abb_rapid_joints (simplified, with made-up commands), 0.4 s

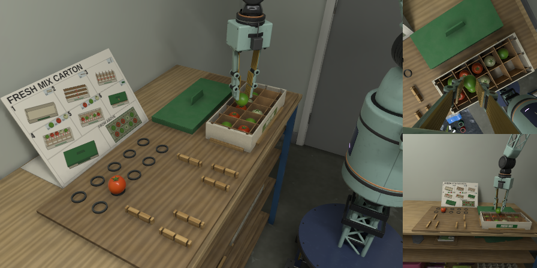R joints -23 23 132 2 25 59, 527 215 154, 1 2 -100, -62 -78 -2, 38. Torso joints 147. Base. Camera 161 1184 695, 39 -72 -58, -88 -48 1
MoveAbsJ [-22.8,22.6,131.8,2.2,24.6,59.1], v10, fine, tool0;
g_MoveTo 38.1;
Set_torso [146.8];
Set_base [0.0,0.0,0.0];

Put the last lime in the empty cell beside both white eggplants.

MoveAbsJ [-15.4,19.9,138.7,0.0,21.4,53.7], v300, fine, tool0;
g_MoveTo 32.5;
Set_base [-0.1,0.0,0.0];
